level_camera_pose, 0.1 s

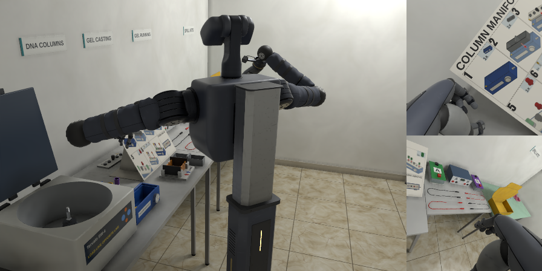R 232 358 1738, 0 100 0, -46 0 89, 96, tips 15 -12 123, 21 106 124, 4 106 125, -13 107 122, -28 104 102. L -360 552 1452, -13 99 -1, 79 9 -61, 12, tips 15 -28 124, 15 -66 126, 6 -43 74, -10 -40 66, -22 -39 59. Base. Camera 750, 0 33 94, 100 0 0
R558589684500600500454500589096t500500500i500500500m500500500r500500500l500500500 L410638613487599499579509439012t500500500i500500500m500500500r500500500l500500500 B500500500

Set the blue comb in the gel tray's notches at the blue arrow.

L400649602490599499590509458012r500500499
